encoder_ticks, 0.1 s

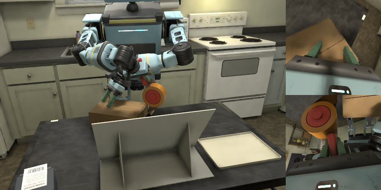R joints 95 4 -71 58 115 -98 70, 462 60 1015, -59 41 -70, -32 -91 -26, 22. L joints 95 5 -107 104 -141 50 -123, 388 -153 870, 30 -55 -78, -88 -48 0, 70. Torso joints 465. Base. Camera 1468 49 1362, -92 0 -39, 1 100 -3
3128,2090,1237,2706,3355,932,2849,22,3133,2110,826,3230,443,2613,652,70,465,0,0,2048

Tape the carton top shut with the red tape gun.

3117,2096,1237,2708,3348,936,2837,0,3127,2104,821,3216,444,2612,651,70,465,0,0,2048
